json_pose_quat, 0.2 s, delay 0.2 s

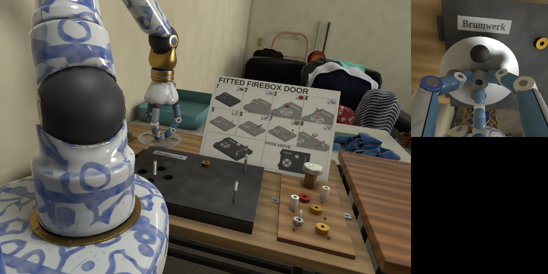R 447 49 122, 2 1 -100, -43 -90 -1, 21, tips 0 -19 146, 15 9 146, -16 9 146. Camera -272 -256 414, 91 22 -35, 27 -96 9
{"arm": {"position": [0.447, 0.049, 0.122], "rotation": [0.006, -0.976, 0.218, -0.008], "gripper": 0.021, "thumb": [0.000, -0.019, 0.146], "index": [0.015, 0.009, 0.146], "middle": [-0.016, 0.009, 0.146]}}

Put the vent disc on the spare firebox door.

{"arm": {"position": [0.367, 0.037, 0.111], "rotation": [0.001, -0.967, 0.255, -0.001], "gripper": 0.006, "thumb": [0.000, -0.004, 0.138], "index": [-0.003, -0.003, 0.135], "middle": [0.002, -0.002, 0.135]}}
